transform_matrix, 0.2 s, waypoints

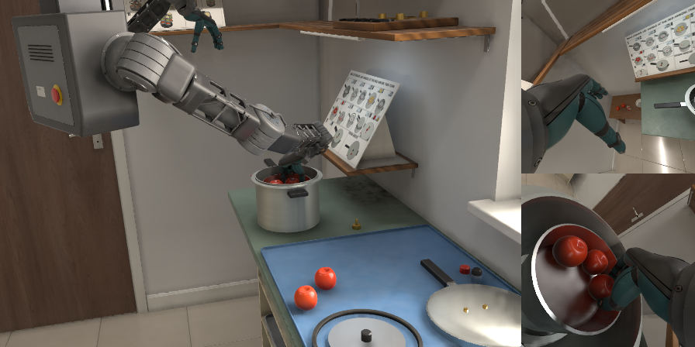R 637 -72 120, 27 16 -95, -26 96 9, 27, tips 15 16 124, 15 72 125, 7 44 63, -10 43 55. L 579 264 563, 0 0 -100, -100 0 0, 96, tips 15 12 123, 21 -106 124, 4 -106 125, -13 -107 122. Base. Camera -531 -1239 687, 63 71 -31, 74 -67 -6
right matrix: -0.927 -0.259 0.271 0.637 -0.221 0.962 0.162 -0.072 -0.303 0.091 -0.949 0.120; gripper: 0.027; thumb: 0.015 0.016 0.124; index: 0.015 0.072 0.125; middle: 0.007 0.044 0.063; ring: -0.010 0.043 0.055
left matrix: 0.000 -1.000 0.000 0.579 -1.000 0.000 0.000 0.264 0.000 0.000 -1.000 0.563; gripper: 0.096; thumb: 0.015 0.012 0.123; index: 0.021 -0.106 0.124; middle: 0.004 -0.106 0.125; ring: -0.013 -0.107 0.122
base: 0.000 0.000 0.000

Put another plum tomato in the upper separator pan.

right matrix: -0.928 -0.258 0.269 0.636 -0.221 0.962 0.161 -0.072 -0.301 0.090 -0.949 0.118; gripper: 0.026; thumb: 0.015 0.015 0.124; index: 0.015 0.073 0.125; middle: 0.007 0.043 0.063
left matrix: 0.000 -1.000 0.000 0.579 -1.000 0.000 0.000 0.264 0.000 0.000 -1.000 0.562
